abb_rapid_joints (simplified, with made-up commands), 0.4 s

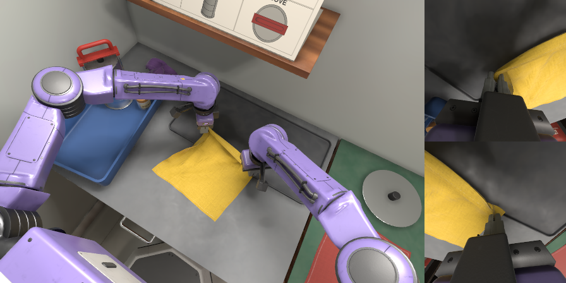R joints 112 14 50 84 -42 -71 34, 535 -61 51, 0 1 -100, 65 -76 -1, 2. L joints 98 30 69 79 -53 -88 22, 578 154 51, 0 -1 -100, -76 -65 1, 10. Torso joints 684. Base. Camera 219 -79 798, 40 22 -89, 55 -84 4
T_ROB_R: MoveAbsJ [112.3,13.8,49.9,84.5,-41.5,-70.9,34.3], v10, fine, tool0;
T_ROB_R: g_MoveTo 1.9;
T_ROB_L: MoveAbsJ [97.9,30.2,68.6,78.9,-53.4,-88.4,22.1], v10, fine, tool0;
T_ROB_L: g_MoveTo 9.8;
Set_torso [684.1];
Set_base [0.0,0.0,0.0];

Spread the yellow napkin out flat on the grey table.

T_ROB_R: MoveAbsJ [112.1,13.3,49.8,83.8,-41.2,-71.3,34.3], v10, fine, tool0;
T_ROB_R: g_MoveTo 0.0;
T_ROB_L: MoveAbsJ [98.8,29.4,66.9,78.3,-52.7,-87.5,28.9], v20, fine, tool0;
T_ROB_L: g_MoveTo 6.5;
